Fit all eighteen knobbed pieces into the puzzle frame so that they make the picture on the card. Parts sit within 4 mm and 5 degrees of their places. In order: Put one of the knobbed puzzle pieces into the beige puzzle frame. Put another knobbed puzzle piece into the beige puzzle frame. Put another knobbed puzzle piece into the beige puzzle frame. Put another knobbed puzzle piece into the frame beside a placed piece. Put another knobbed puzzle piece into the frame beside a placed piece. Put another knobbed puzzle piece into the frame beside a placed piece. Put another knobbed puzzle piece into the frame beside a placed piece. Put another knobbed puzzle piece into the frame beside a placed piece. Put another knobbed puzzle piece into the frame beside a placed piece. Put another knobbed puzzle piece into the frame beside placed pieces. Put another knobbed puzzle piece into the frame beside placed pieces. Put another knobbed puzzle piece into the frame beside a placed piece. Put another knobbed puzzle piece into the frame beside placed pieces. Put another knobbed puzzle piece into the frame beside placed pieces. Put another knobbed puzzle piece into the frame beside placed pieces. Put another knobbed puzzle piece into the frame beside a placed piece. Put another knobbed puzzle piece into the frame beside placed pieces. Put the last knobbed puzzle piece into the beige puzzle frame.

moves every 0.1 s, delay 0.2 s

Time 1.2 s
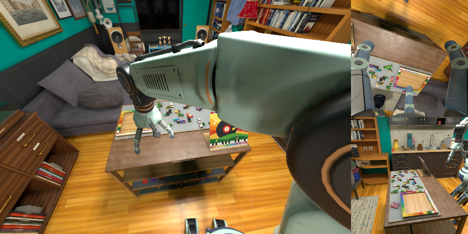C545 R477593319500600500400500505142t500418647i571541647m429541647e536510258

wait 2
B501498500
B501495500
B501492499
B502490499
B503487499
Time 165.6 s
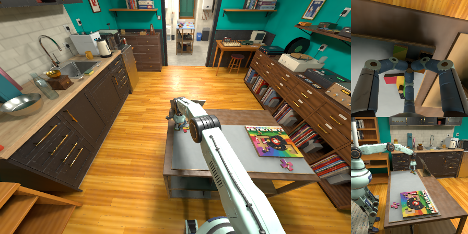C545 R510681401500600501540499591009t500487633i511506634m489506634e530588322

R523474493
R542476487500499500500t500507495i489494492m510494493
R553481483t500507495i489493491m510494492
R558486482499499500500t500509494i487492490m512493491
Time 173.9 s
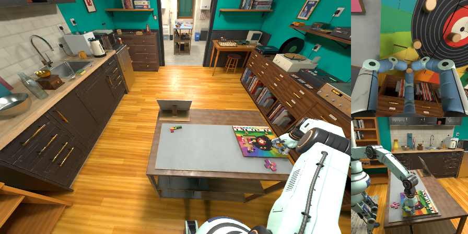C545 R679679347500600500532500595012t500485632i512507632m488506632e620580294

Rt500499500i502502500
R500496500500501500500
R500485500
R498479497500506500500
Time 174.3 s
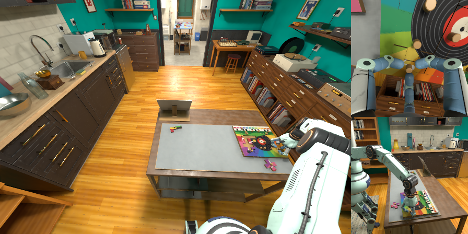C545 R679679347500600500532500595025t500479632i518510632m482510632e620579294

R492483492500518500500
R487489488500529500500
R485493486500534500500
R484496485499536500500
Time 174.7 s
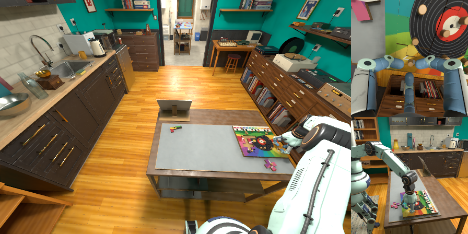C545 R677672345500600501549499587025t500479633i518511632m482510632e617568293

R484497485499536500500
R484498485500536500500
R485499485500536500500
R485500485500536501500
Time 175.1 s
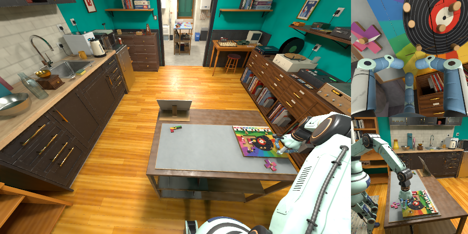C545 R670670338501600500587499549025t500479633i518511632m482510632e614558291

R484500485500536501500
R484501485499536500500
R484501485499536500500
R484502485500536501500
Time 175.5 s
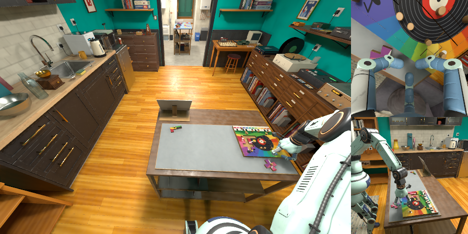C545 R663670332500600500600500496025t500479633i518511632m482510632e611551288

R485503486500535501500
R486504486500533500500
R487505488500530500500
R490507490499524500500
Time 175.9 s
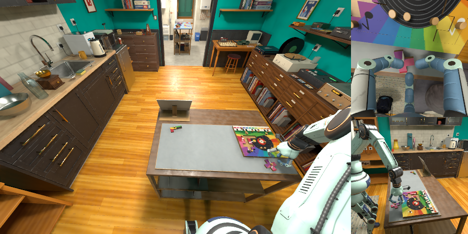C545 R656671326500600500584500446025t500479633i518511632m482510632e608546287

R493509494499516500500
R496509496500510500500
R498506498
R499502499
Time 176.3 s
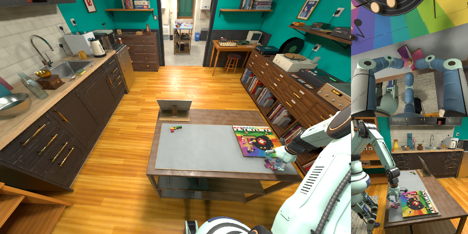C545 R652674322500600500563500422025t500479633i518511632m482510632e608545287

R500500500
hold
hold
R501508499t500504500i497498500m503499500
R502515499t500506500i496497500m504498500
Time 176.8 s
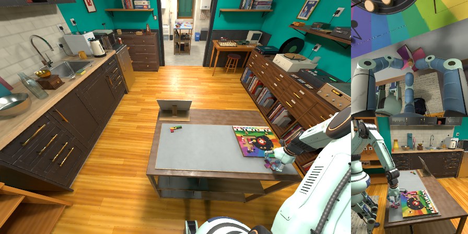C545 R652675322500600500561500421025t500479633i518511632m482510632e608545287

R502514499
R501508500t500504500i496497500m504498500
R500504500t500504500i496497500m504498500
Rt500504500i496498500
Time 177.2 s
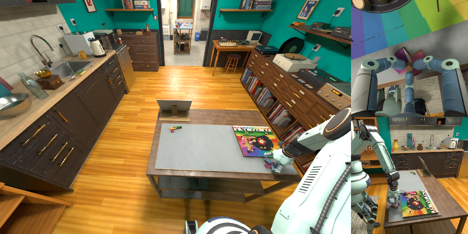C545 R653680321500600500561500421016t500485633i514508633m486508632e610549288

Rt500504500i496498500m504498500
R500498500t500499500i498499500m500500501
R500487500t500503497i494497496m505497496
R499476501500497500500t500508493i489493490m511493490
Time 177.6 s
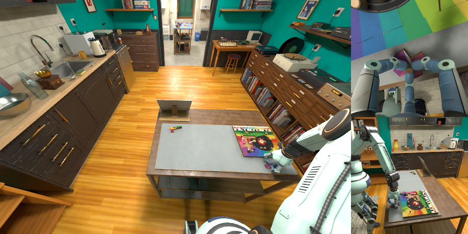C545 R653681321500600500561500421009t500488633i511506633m489507633e610549288

R495474506500484500500t500512491i485491486m515491486
R492479512500470500500t500511493i486492488m514492489
R491485515500464500500
R490490516500462501500
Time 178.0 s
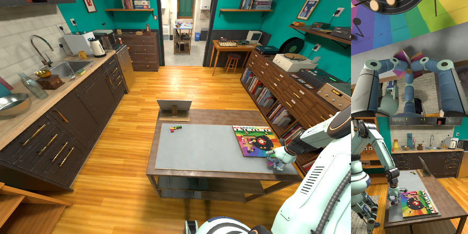C545 R651671323500600501574500432007t500489631i509505631m489506631e606543287

R490493516500461501500
R490495516500461500500t500510493
R490496516500461500500
R490496516500461500500
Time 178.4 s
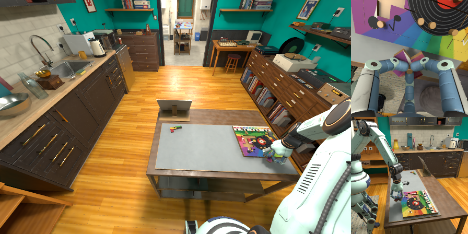C545 R647667330500600500599500484007t500489631i509506632m489506631e602542289

R490497516500461500500
R490498516500461501500
R489499516500462501500
R490499517500461500500
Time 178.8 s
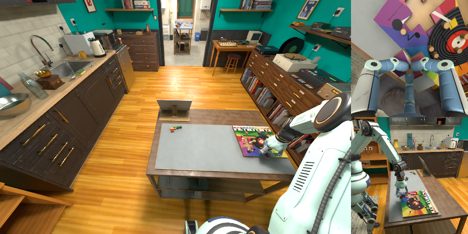C545 R643666337500600500591500541007t500489631i509506632m489506631e600543292

R490500516500461500500
R490501516501461500500
R490501516501461500500
R490501516500461500500
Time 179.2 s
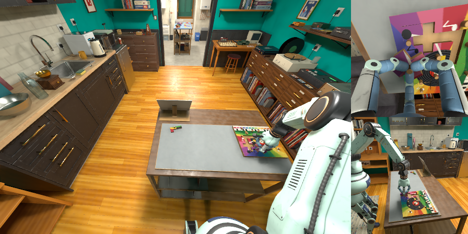C545 R639666344500600500553500585007t500489631i509506632m489506631e597544295

R490502516500461500500
R490504516500462500500
R491506514500467500500
R492509511500472500500
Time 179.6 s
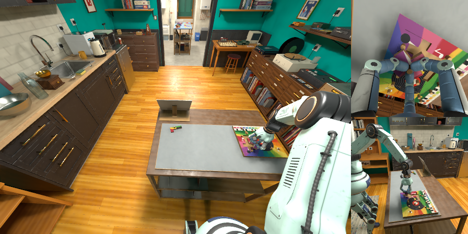C545 R634666351500600500497500600007t500489631i509506632m489506631e595547299

R496514507501483500500
R499518503501494500500
R500513500
R500504500500500500500
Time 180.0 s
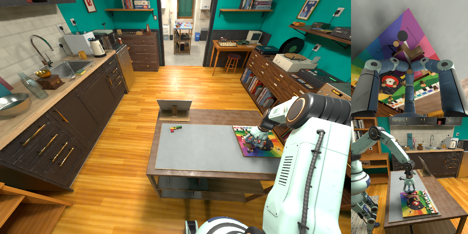C545 R632671356500600500463500593007t500489631i509506632m489506631e595552302

hold
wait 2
R500501500
R500504499501499500500
R500505499502499500500
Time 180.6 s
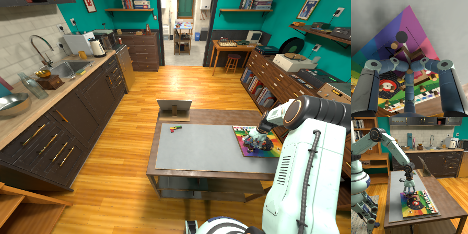C545 R632674356500600500463500593007t500489631i509506632m489506631e595552302

R500505499502499500500
R500505500
R500506500
R500506501
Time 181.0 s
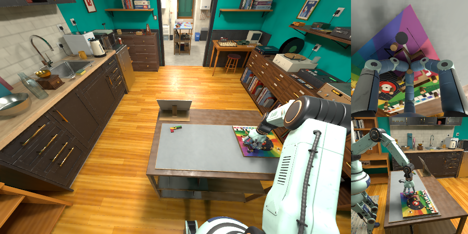C545 R631676355500600502462498592007t500489631i509506632m489506631e595553302

R500505501
R500504500
R500504500
R500503500
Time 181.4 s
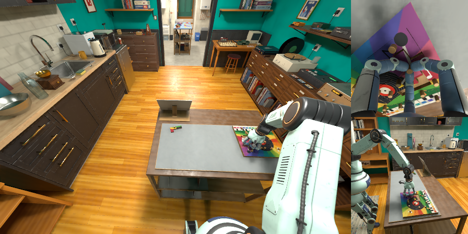C545 R631678356500600502462498592007t500489631i509506632m489506631e596555303

hold
hold
Rt500508495i489492491m512492491
Rt500503498i495497497m505497497
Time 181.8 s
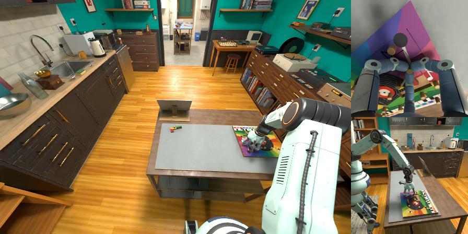C545 R631679356500600502462498592007t500489631i510505632m489506631e596555303

Rt500499500i501500500m499500500
Rt500497500i502502500m498501500
Rt500495500i504503500m496502500
Rt500491501i507504500m493504500
Rt500493501m493504501
Rm496502501
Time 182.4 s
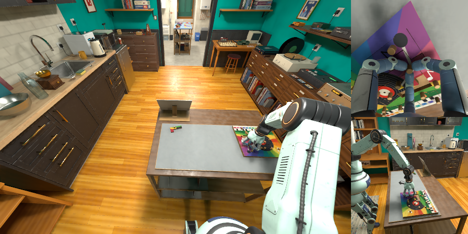C545 R631679356500600502462498592016t500484632i513508632m486508632e596555303

Ri502501501
R499491500
R496479501m501500500
R479476506
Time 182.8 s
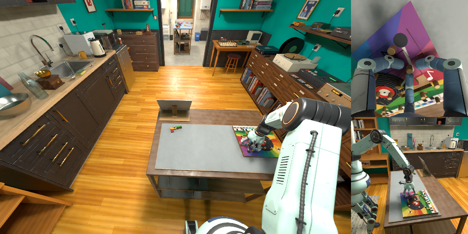C545 R631678355500600502462498592025t500479633i518510633m482510632e595554302

R458482513
R445489517499501500500
R441493518499502500500
R439495519
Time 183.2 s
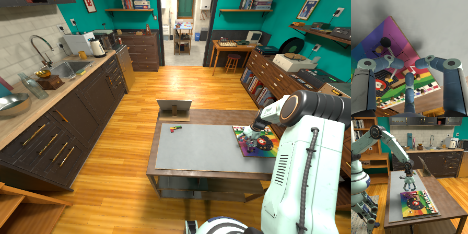C545 R616670361501600502462498593025t500479633i518510633m482510632e586547303

R440496519500501500500
R440497519500501501500
R439498519500502501500
R439499519
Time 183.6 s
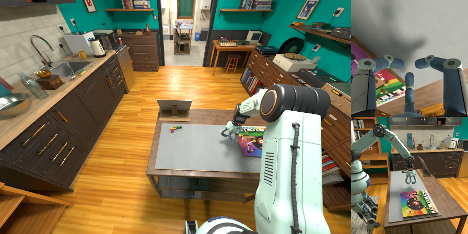C545 R590668369501600502464499593025t500479633i518510633m482510632e572545307

R440500518499501501500
R440500519499501501500
R439501519500501500500
R440502519500501500500
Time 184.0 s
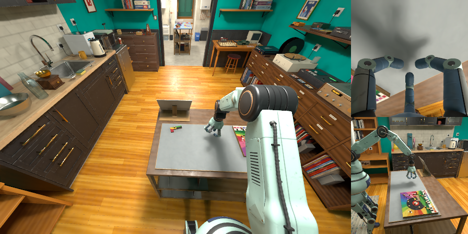C545 R563667378501600501466500594025t500479633i518510633m482510632e558548311

R440502519500502501500
R439502519
R440503519500501501500
R439505519
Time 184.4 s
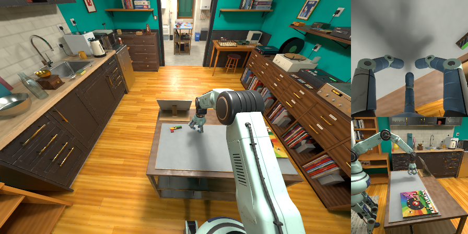C545 R536668386501600500469500595025t500479633i518510633m482510632e544556315

R441506519500501500500
R447507517
R453509515501501501500
R466512511501501501500
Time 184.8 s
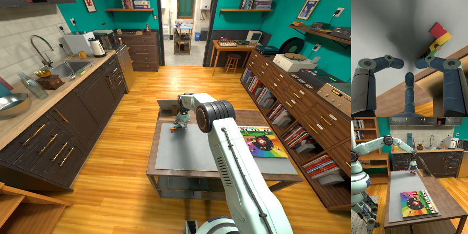C545 R511671395501600499470501595025t500479633i518510633m482510632e531571319

R479513507
R491510504
hold
hold
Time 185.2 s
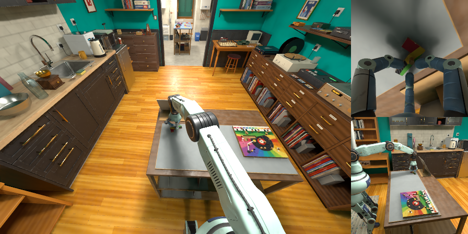C545 R501675398501600500471500596025t500479633i518510633m482511632e526584320

R500500500
hold
hold
R500507501t500504500i497498500m503498500
R500514502499500500500t500505500i495497500m504497500
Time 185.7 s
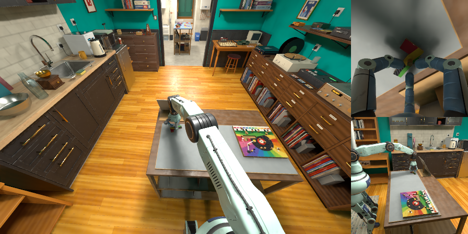C545 R501676398500600500471500596025t500479633i518510633m482510632e526584320

R500514501t500505500
R500509501t500504500i495497500m504497500
Rt500504500i495497500m504498500
Rt500504500i495497500m504498500
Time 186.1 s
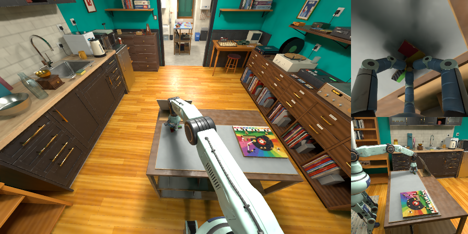C545 R501681398500600499471501596015t500485633i513507633m486508632e526590320

Rt500504500i495497500m504498500
R499498500t500499500i500500499m504498500
R500488500t500502498i496497497m503498498
R503477499t500507494i490494491m509495492
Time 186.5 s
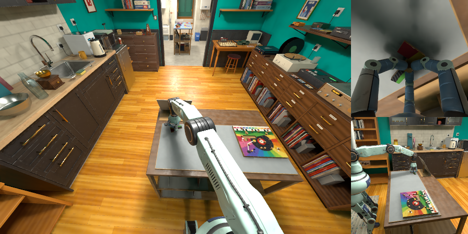C545 R500680399500600499471501596009t500487634i510506634m489506633e525590320

R520470496500501500500t500510494i487493490m510494491
R538470493500502500500
R552475491500503500500i488493491
R558482490500503500500t500508495
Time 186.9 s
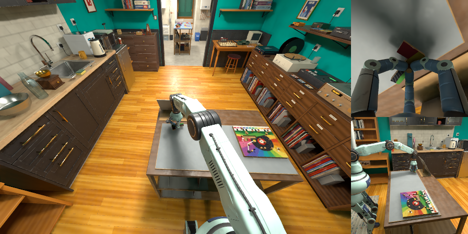C545 R509669397500600500472500596007t500488632i509506633m491505632e530574319

R560487489499503500500i489493491
R560490489499503500500t500509494i487492490m511494491
R561493490500504500500t500508495i488493491m509494493
R562494490500504499500i489493491
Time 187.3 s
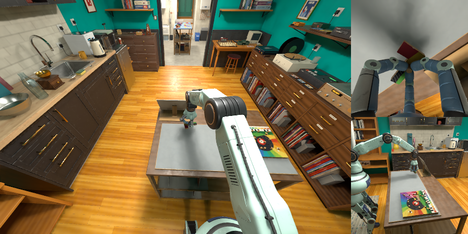C545 R534663392499600500477500597007t500488632i509506633m491505632e544559316

R561495490499503499500
R560496490499503500500m509495493
R561498490500504500500
R560499490500503499500
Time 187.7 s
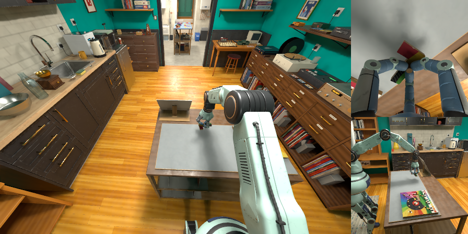C545 R561661387499600500482500598007t500488632i509506633m491505632e558552313

R561499489500503499500
R560500490500503499500i488492491m510494492
R561501490500504499500i489492492m509494493
R561503490500504500500i488492491m510494492
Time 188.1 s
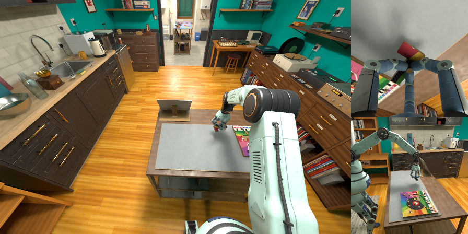C545 R588660383500600500487500599007t500488632i509506633m491505632e571551311

R561504490500503500500i489492491m509495493
R560505490500503499500
R559507490500503499500m510494492
R557509491500503500500m509495493
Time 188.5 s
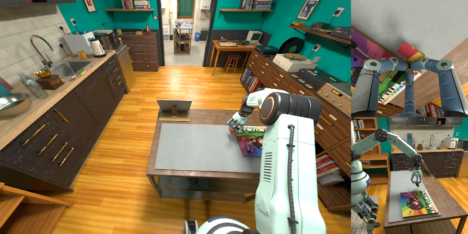C545 R615662378500600500492500600007t500488632i509506633m491505632e584555309

R550514492500503500500
R540518493500502499500
R522520497m510494492
R507520499500501499500m509495493
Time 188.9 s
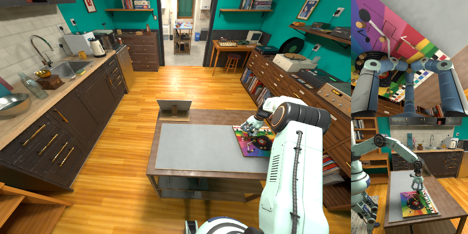C545 R636668374499600500496500600007t500488632i509506633m491505632e596565308

R500513500
hold
hold
hold
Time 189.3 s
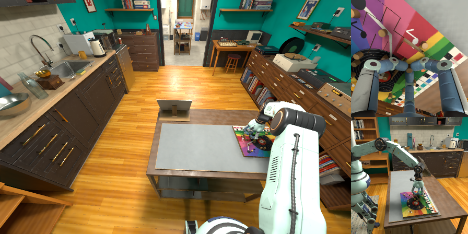C545 R638674373500600500497500600007t500488632i509506633m491505632e598569308

R500501500
R500503500
R500505500501500500500
R500505501
R501505501501501501500
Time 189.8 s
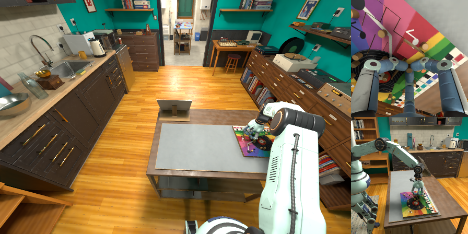C545 R638675373500600500497500600007t500488632i509506633m491505632e598569309

R501506500
R500506500500500500500
R500505500
R500504500
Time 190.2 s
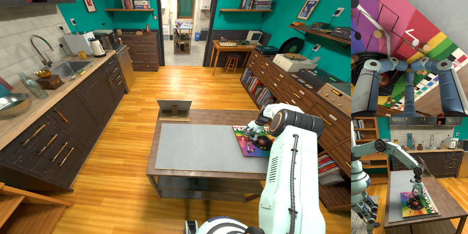C545 R638677374500600501497499600007t500488632i509506633m491505632e598571309

R500504500
R500504500
hold
hold
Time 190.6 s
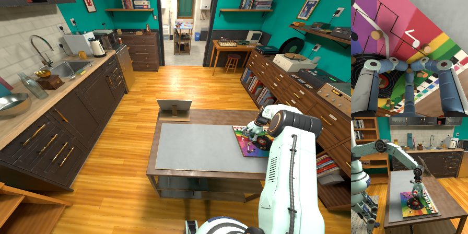C545 R638679374500600501497499600007t500488632i509506633m491505632e598572309

Rm509494493
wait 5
Rt500504497i494495495m505497496
Rt500501500i499499500m501500500
Rt500498500i502501500m498501500
Rt500496500i503502500m497502500
Rt500491500i509505500m492505500
Rt500487500i512507499m489506500
Rt500492500i509505499m491505500
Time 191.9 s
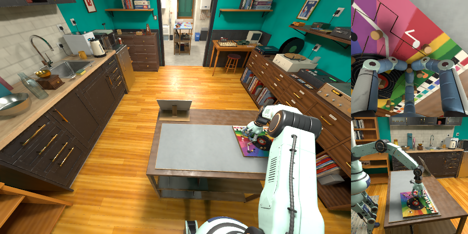C545 R639679373500600501497499600012t500485632i512507633m488507632e598572309

Ri505503500
hold
hold
R500495500
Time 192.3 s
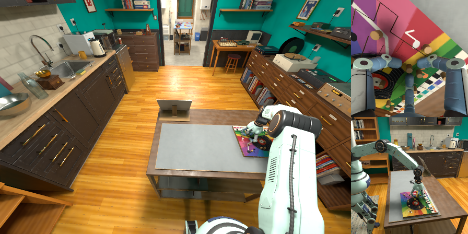C545 R639679374500600501497499600033t500475632i521513632m479512632e598572309

R499485500i499500500
R499472499m500500501
R499459497
R499450493
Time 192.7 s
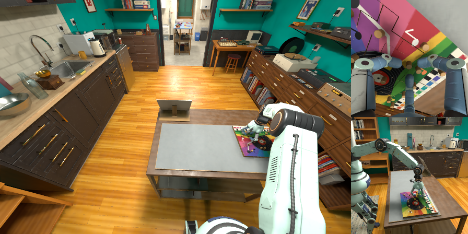C545 R638673373500600501497499600033t500475632i521513632m479512632e598568308

R497447487
R495449480
R493454471
R492464466
